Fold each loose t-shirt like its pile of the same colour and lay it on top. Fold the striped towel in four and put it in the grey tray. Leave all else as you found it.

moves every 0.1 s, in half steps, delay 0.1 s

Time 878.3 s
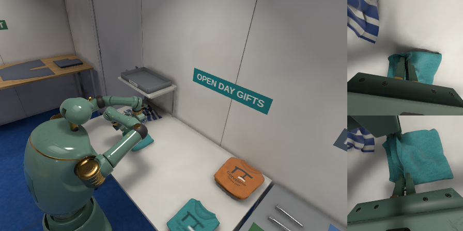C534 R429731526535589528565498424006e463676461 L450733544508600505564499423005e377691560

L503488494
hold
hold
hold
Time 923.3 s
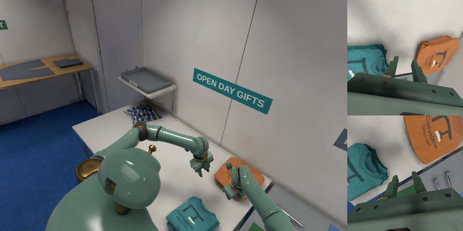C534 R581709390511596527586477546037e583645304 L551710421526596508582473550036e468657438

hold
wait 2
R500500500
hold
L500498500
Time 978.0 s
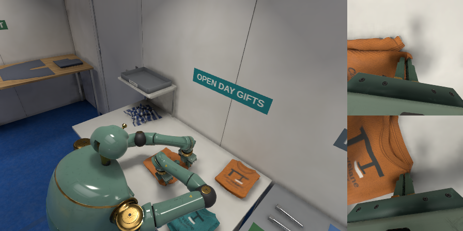C534 R502746433517598514558502418003e544688374 L536748467513599511570498428006e459704479

R493480509 L491478505
R493480509 L491480505
R493484507 L493482505
R495488505 L495488505
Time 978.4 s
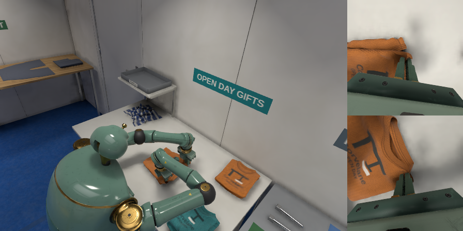C534 R501742435517597514558502418003e543685376 L534743468513599510570498428006e458701481

L496494502
hold
hold
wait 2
R493490505500498500500 L494492503
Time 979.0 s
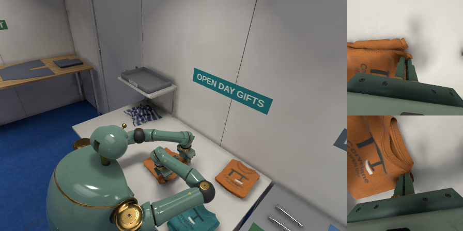C534 R500740436517597514558502418003e542685376 L534742469513599510570498428006e458701482

R487482512 L487482510
R480472519500496498500 L480472517500502502500
R477468523500494498500 L476466521500504502500
R473464527502494498500 L473464526500506502500
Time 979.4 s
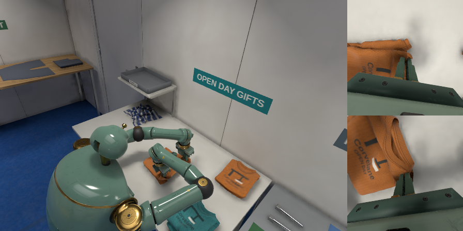C534 R497736439517597515560501420003e541682379 L531738472513599510569499428006e456699484

R469466530502494498500 L469464528500506502500
R468468532501494496500 L467468530499506504500
R468474534501494496500 L467472530
R466480536 L467480530500504502500
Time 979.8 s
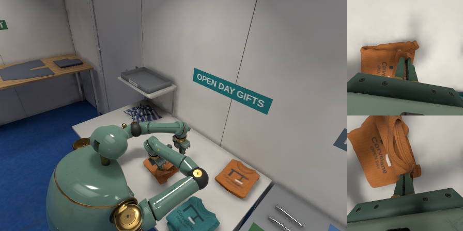C534 R491729446519597516563500423003e536677387 L525731478511599509566499425006e452695490

R466484534500498500500 L466484532
R466486534500498500500 L466486534
R464488537 L466486534
R462490539 L464488537
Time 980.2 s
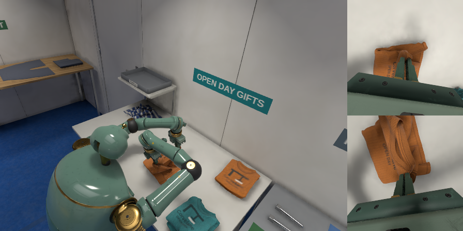C534 R484726454519597516565500424003e529674395 L518727485511599509565500424006e446693497

R462492539 L464490537
R464494537 L466494534
R466494534 L468496532
R471496528 L473498527
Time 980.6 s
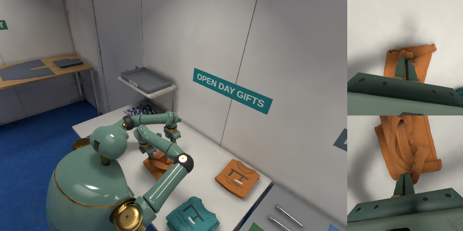C534 R477725462520597516565500424003e521672403 L510726493511599509565500424006e438693503

R478498521 L480498519
L491498509
L496498502
hold
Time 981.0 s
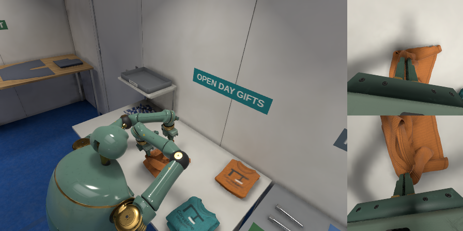C534 R473724466520597516565500424003e516672407 L507725497511599509565500424006e434693505

R498498500
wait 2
R500500498
hold
B500503500
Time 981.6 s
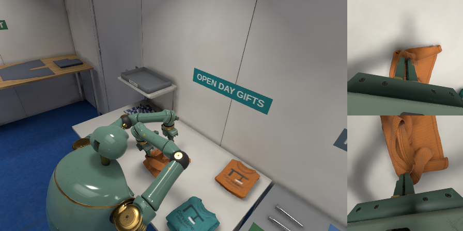C534 R473724466519597517565500424003e516672407 L507725497511599509565500424006e434693506

B500512500
B500524500
B500536500
B500546501
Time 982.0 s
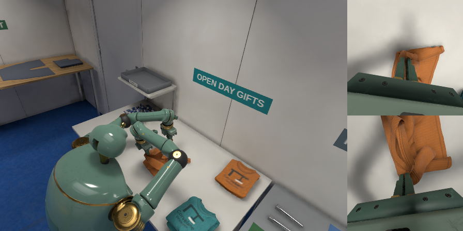C534 R470724469519597517565500424003e513672411 L504725500510599509565500424006e431693509

B500553501
B500557500
B500557500
B500554501
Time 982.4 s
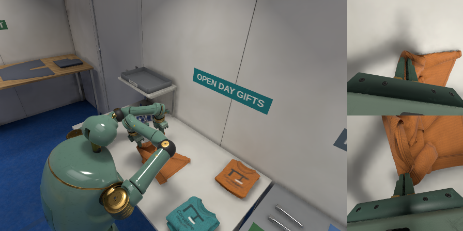C534 R456724486519597517565500424003e498672428 L489725517511599509565500424006e416693526

B500548501
B500539500
B500529500
B500515500
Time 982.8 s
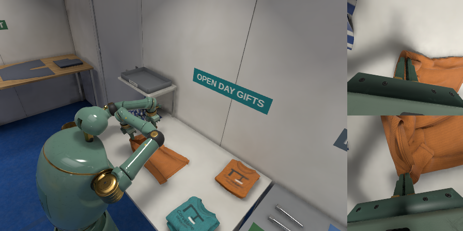C534 R442724502520597516565500424003e485672443 L476726533511599509565500424006e403693542

hold
hold
hold
hold
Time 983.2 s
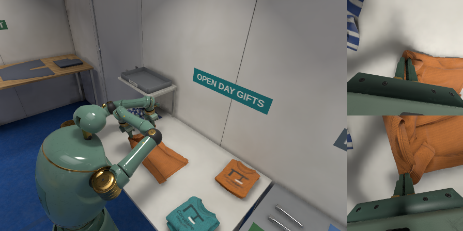C534 R440724505519597517565500424003e483672446 L474725536511599509565500424006e401693545

hold
hold
R494504503502500502500 L494504503
R489512509504500503500 L489512509502500498500
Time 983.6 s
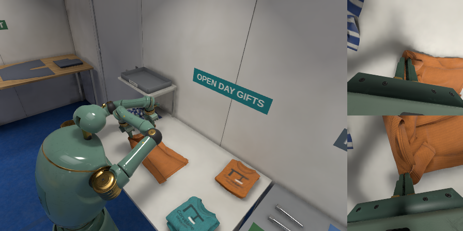C534 R440724505519597517565500424003e483672446 L474725536511599509565500424006e401693545

R484520516507500505500 L486518516
R480524519509500507500 L484522520504502498500
R478530521509500507500 L482528520
R478532521509502505500 L482532520502500498500
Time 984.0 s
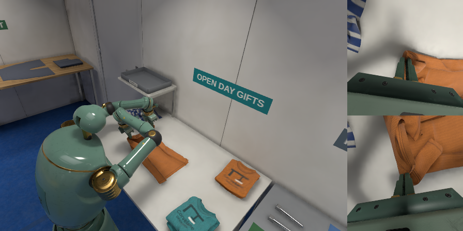C534 R437728508516597521565506424003e482677448 L471729539512599510565500424006e397697547

R478534521 L483534522
R480534519502500502500 L482534520
R484534516 L484534516
R486532514 L488532514
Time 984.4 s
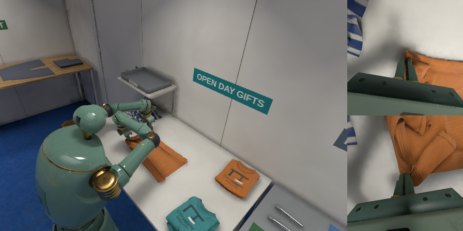C534 R433736513514596524564510424003e480683451 L468737544513599511565500424006e392703549

R487526512 L489526511
R491520507 L493518507
R496510502 L496508502
L498502500
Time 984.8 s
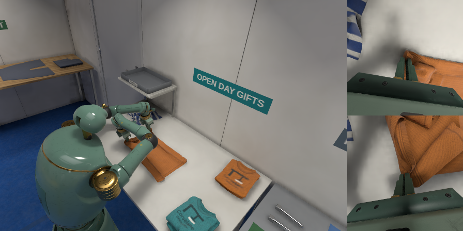C534 R430742515513596524564510424003e477687453 L465743546513599511564500424006e389707549

hold
hold
R498498498500500500514 L500498498502500500510
R500498498500500500513
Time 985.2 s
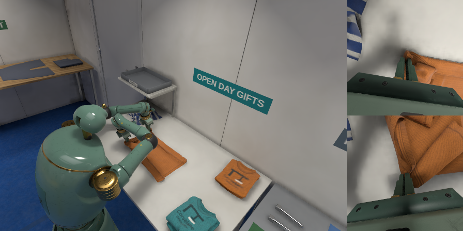C534 R430742515513596524564510424003e477687453 L465743546513599511565500424008e389707549

hold
hold
R496500502502500502518 L496500502500500500518
R487502512509500507500 L487502512508500501500
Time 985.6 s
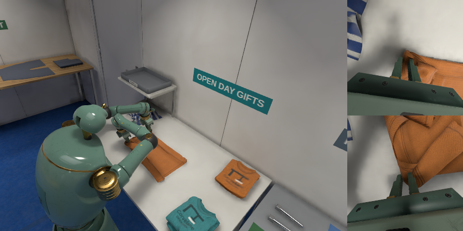C534 R430742515513596524564511424018e477687453 L465743546513598512564501424030e389707549

R481502523516500512500 L479504523514500502500
R479502523513498510500 L477504525512500503500
R478504521 L479502523
R479500525507500505500 L477498525
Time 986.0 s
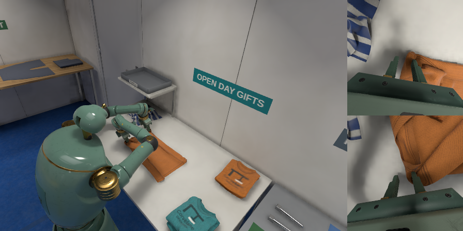C534 R426743520506594532563521426034e478691453 L461744551512597519564507424034e386708550

R479496525511500509500 L475496525
R486496516509500507500 L482496516
hold
hold
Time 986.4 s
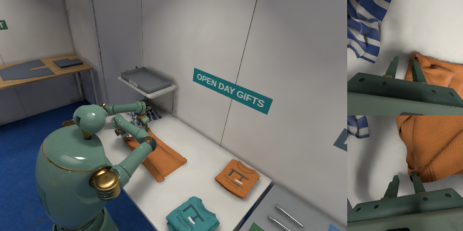C534 R423743524502593537562527427034e475693454 L457744555512597519564507424034e381708552

hold
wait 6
R498500502502500502500 L501488494500500500495
R497502506504500501500 L503478488502500502486
R495504509504500503500 L503470477
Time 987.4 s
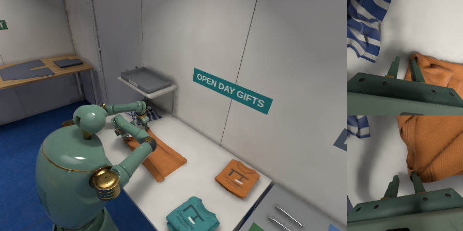C534 R423743524502592538562529427034e475694454 L458742554512597519564507424020e382707552

R495504511507502505500 L502472469502498504493
R494504513507502505500 L505482459507498507500
R493504511507500505500 L508494447509500509495
R493502511 L507500441509500509500
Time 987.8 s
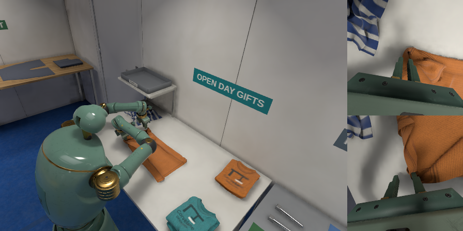C534 R421744527499591542561534428034e475696454 L459738547508597523565513425005e385702552

R495502511504500503500 L507504439509500509494
R493502511507500505500 L504506447509500507500
R493502511507500505500 L503510461509500507500
R490500515507500505500 L503522475
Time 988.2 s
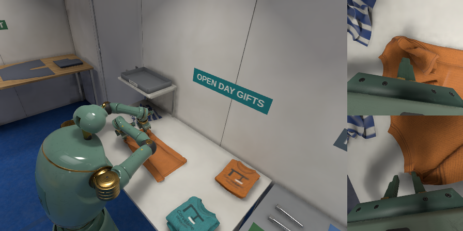C534 R420745529496589545560539430034e475699454 L460739536502595530563522426000e393697549

R488500518509500507500 L504536483
R490500513509500505500 L501538492e503536496
R491500509506500503500 L501532496
L500518498
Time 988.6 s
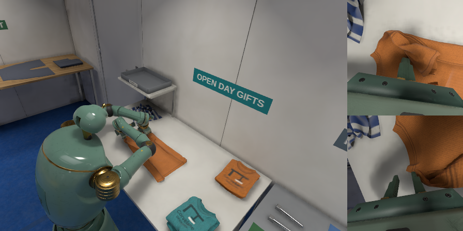C534 R418745533492586550558545432034e475702454 L460746533501595531563524426000e395700547

hold
R498498500
hold
hold
R494486497 L502480502494500503500
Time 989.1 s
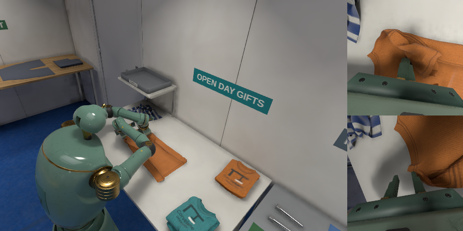C534 R418745533492586551558545432034e474702455 L460748533501595531563524426000e395703547

R485470494500500500504 L507460507488500503514
R482458488498500496500 L512448513482498504507
R487450479495502491504 L512448515480498504514
R509444455486502484500 L510456519482498500500
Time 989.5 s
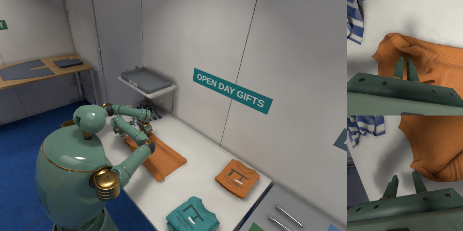C534 R415740532493586550558544432038e473698456 L462741534498597524563519425003e396698547

R530444430479502478505 L510466519485500496521
R548454415477502477500 L508476517489500495500
R560464412475504477500 L503484512491500495505
R564474418480512486500 L501492508493500495500
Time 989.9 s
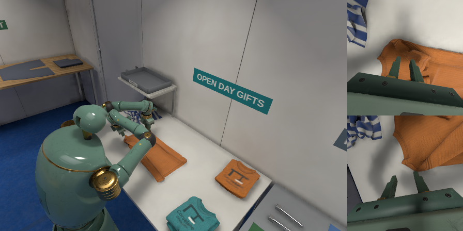C534 R421729519506592539562527427045e475683454 L464734538499599512564510424025e396695547

R567484423488520497500 L499496504497500492504
R572490427490526503500e563494452 L498498502499500494500
R576490428490528503500e562498448 L498498502501500494505
R578492432492528503500 L498498502499500494500
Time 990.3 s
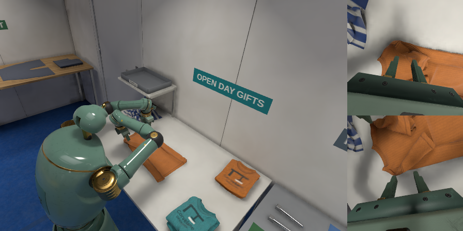C534 R435725503515595528553517417045e486677445 L464733540504600509564505423034e394696548

R580494434492526501500 L500500500499500494504
R581496438490526501500 L500500500499500494500
R577496442490528503500 L500498500499500494500
R576500450495532505500 L500498500501500494500
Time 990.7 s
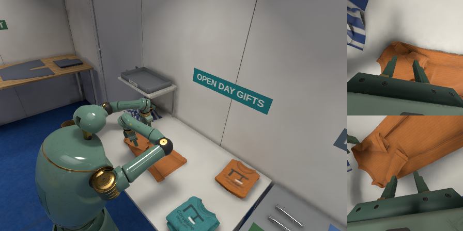C534 R452724489518596520536513408045e499676432 L464733540508599509564501423043e392698549

R575502458499534506500
R578504464499534508500
R583504472499536508500 L498498500500500500504
R586506477501536508500 L498498500502500498500
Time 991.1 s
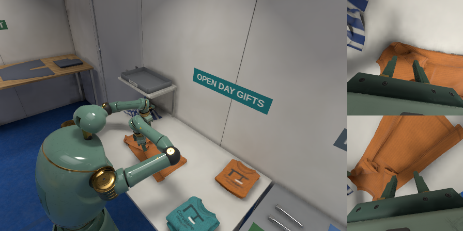C534 R468724480517598514513512402045e507678418 L465733540511599509564500423043e391699550

R587506483501536508500 L498500498502500498497
R587506489501536508500 L500500498
R588508493501536508500
R584510496501536506500 L500498500502500498500
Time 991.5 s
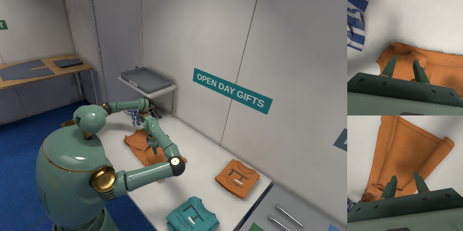C534 R487725476513599511485513402045e512682406 L464733540512599510564500423044e391699550

R580508498503536506500
R573510503501536506500
R569512506501536506500
R568516510501534506500
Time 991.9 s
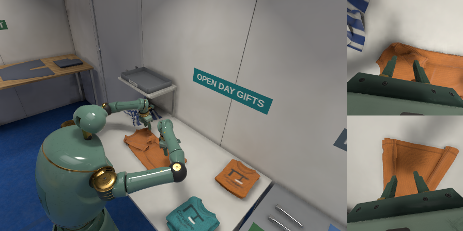C534 R505727476510599509458512410045e514685401 L465733540513599511564500423044e390700550

R566518510499534506500
R560520513499534506500
R552520514500530504500
R540516513500524502500
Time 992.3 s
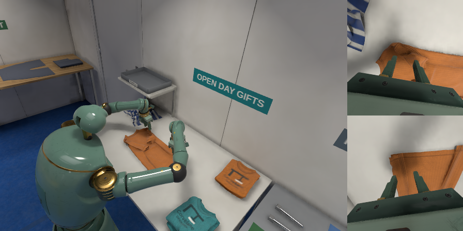C534 R519731479506600506436508423045e514687403 L465733540513599511564500423044e390700550

R530512510500518502500
R515506506500510500500
hold
hold
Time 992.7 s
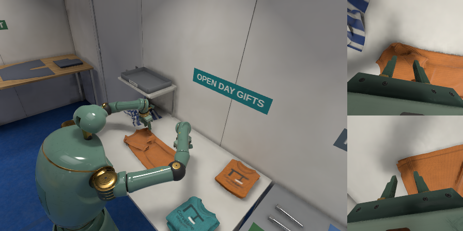C534 R526735481505600505426507433045e513689407 L465733540513599511564500423044e390700550

hold
hold
hold
R498498500
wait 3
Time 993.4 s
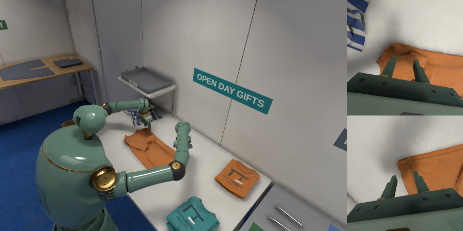C534 R526734481506600505426507433045e513689407 L465733540513599511564500423044e390700550

L498498498500494500504
L500498498498486500503
L500500498496478499500
R500498500 L501500496494474499500
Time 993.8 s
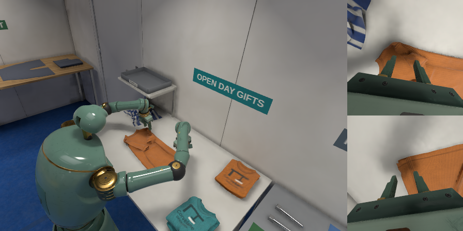C534 R526734481506600505426507433045e513689407 L465733540512599511569499428047e391699550

L501500496494470499500
L501500496494468499505
L501502496494466499500
L501502496494466499500
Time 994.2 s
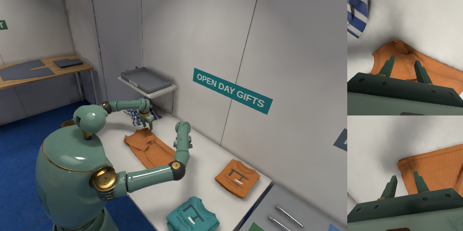C534 R526734481506600505426507433045e513689407 L465733539511599509584496446052e391697550

L501502494494468501500
L501504492492468501505
L503504494492466499500
L503504496494466499500
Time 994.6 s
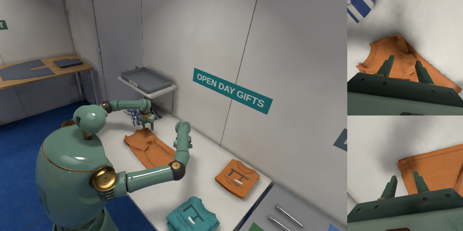C534 R526734481506600505426507433045e513689407 L466734538508599506595494469057e392695549

L503506494494466499500e504502498
L503508492494468499504
L503508494494468499500
L503510494494466499500
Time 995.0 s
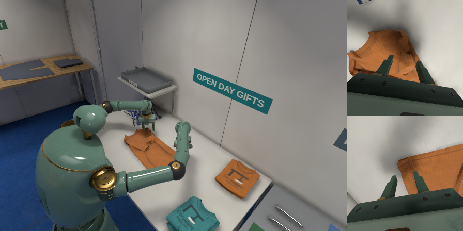C534 R526734481506600505426507433045e513689407 L467736537508600504600493494061e393695549

L503518492494468499500
L503528492496470499500
L501536494498478500500
L501538496498486500504
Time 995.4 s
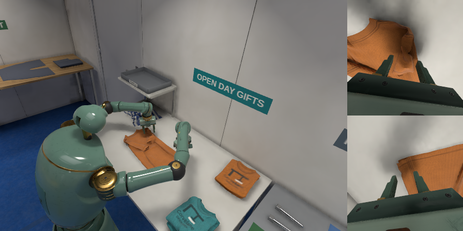C534 R526734481506600505426507433045e513689407 L467741536507600502598492517061e393695549

L500532498
L500522500500498500497
L498512498
hold
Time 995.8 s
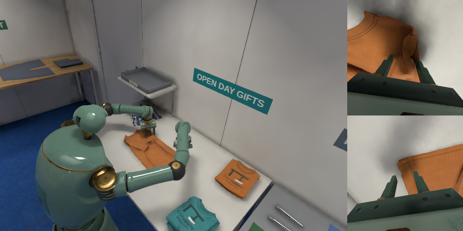C534 R526734481506600505426507433045e513689407 L468747536507600502597493522062e393699548

hold
L500498500
hold
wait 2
L496498499500500500484
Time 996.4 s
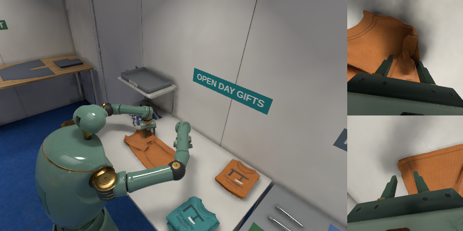C534 R526734481506600505426507433045e513689407 L468748535507600502597493522062e393700548

L496498499500500500469
L494498499
L494498499500500500490
L494498499500500500490
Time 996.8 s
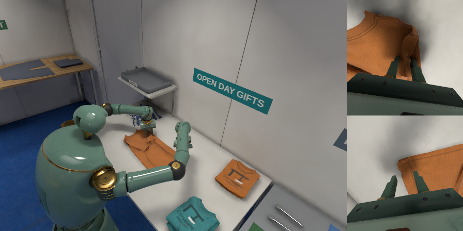C534 R526734481506600505426507433045e513689407 L467748535507600502597493522031e393700549

L496500499500500500490
L496500497500500500490
L494498497500500500494
L496498499500500500494
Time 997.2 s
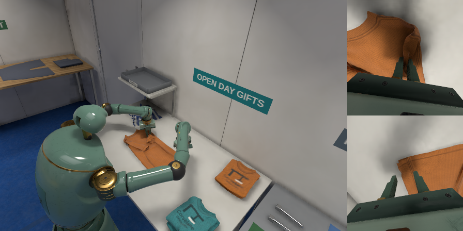C534 R526734481506600505426507433045e513689407 L466748535507600502597493522011e392700549

hold
hold
hold
R490496503 L498494500
R481494510500500502500 L498490500
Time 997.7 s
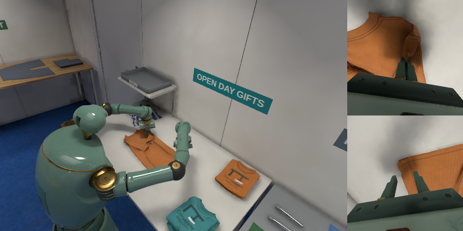C534 R526734481506600505426507433045e513689407 L466748535507600502597493522004e392700549

R474492515498498502500 L498484498500502498500
R466494518 L498480498
R460494521498498500500 L496474499
R458494521498498502500 L496470497
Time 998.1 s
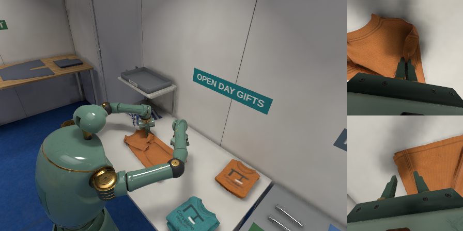C534 R519733485505600504427506432045e512688410 L465744535508600502597492521004e391698549

R456496520 L493468495
R456498516500498502500 L491466491
R455500514498498502500 L489466489
R459498511498498502500 L487466490502500500500
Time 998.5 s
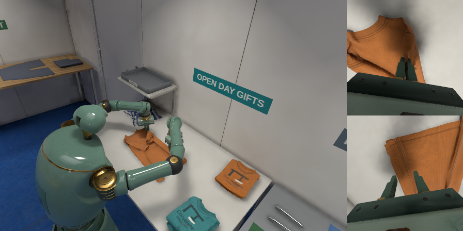C534 R510733489503600503428504431045e510688415 L464737534508600502597492521004e391694550

R467498508 L487472490
R476498505 L489478491
R486500502 L493486495
hold
